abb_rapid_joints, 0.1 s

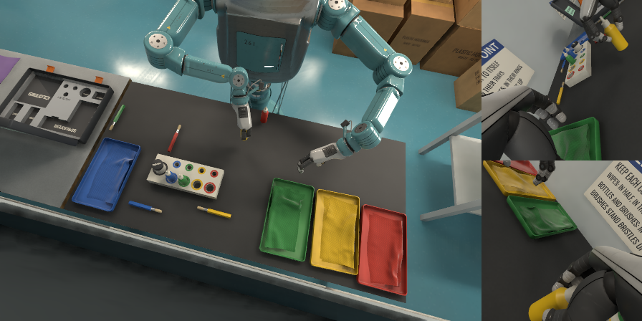R joints 97 20 -101 112 47 -73 85, 474 4 119, 0 0 -100, 95 30 0, 23, tips 16 27 124, 21 64 125, 4 64 125. L joints 79 57 -74 81 114 -52 -53, 581 272 142, 14 -14 -98, -46 87 -19, 64, tips 15 -7 124, 21 -86 125, 4 -86 125. Torso joints 283. Base. Camera 966 70 1003, -38 -6 -92, -19 98 2
T_ROB_R: MoveAbsJ [96.7,19.8,-101.4,111.9,46.7,-72.8,84.6], vmax, fine, tool0;
T_ROB_R: g_MoveTo 22.5;
T_ROB_R: Set_thumb [15.5,26.5,124.2];
T_ROB_R: Set_index [20.9,64.1,125.5];
T_ROB_R: Set_middle [4.2,64.1,125.5];
T_ROB_L: MoveAbsJ [79.4,56.9,-74.2,80.9,113.6,-51.6,-52.7], vmax, fine, tool0;
T_ROB_L: g_MoveTo 63.9;
T_ROB_L: Set_thumb [15.2,-7.4,124.0];
T_ROB_L: Set_index [21.4,-86.4,125.3];
T_ROB_L: Set_middle [3.8,-86.3,125.1];
Set_torso [283.4];
Set_base [0.0,0.0,0.0];

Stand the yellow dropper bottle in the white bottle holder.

T_ROB_R: MoveAbsJ [96.9,22.6,-101.0,106.8,48.4,-69.6,80.5], vmax, fine, tool0;
T_ROB_R: g_MoveTo 7.8;
T_ROB_R: Set_thumb [16.4,41.7,120.1];
T_ROB_R: Set_index [20.2,54.3,122.8];
T_ROB_R: Set_middle [4.6,57.7,123.1];
T_ROB_L: g_MoveTo 63.8;
T_ROB_L: Set_thumb [15.2,-7.7,124.0];
T_ROB_L: Set_index [21.3,-85.9,125.3];
T_ROB_L: Set_middle [3.8,-86.0,125.0];
Set_torso [284.2];
Set_base [0.3,0.2,0.0];
